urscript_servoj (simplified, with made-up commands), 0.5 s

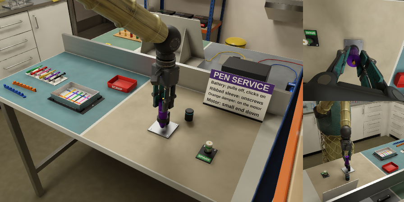R joints 133 -15 -22 88 32 -55 166, 833 -260 125, -1 1 -100, 21 98 0, 30. Torso joints 603. Base. Camera 193 -623 632, 69 45 -56, 55 -84 1
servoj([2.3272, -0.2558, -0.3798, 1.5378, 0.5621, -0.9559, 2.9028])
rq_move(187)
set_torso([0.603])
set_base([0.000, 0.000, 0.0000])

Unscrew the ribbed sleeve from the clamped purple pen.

servoj([2.3549, -0.1851, -0.2910, 1.5402, 0.4330, -0.9132, 2.5724])
rq_move(200)
set_base([0.000, 0.000, -0.0002])
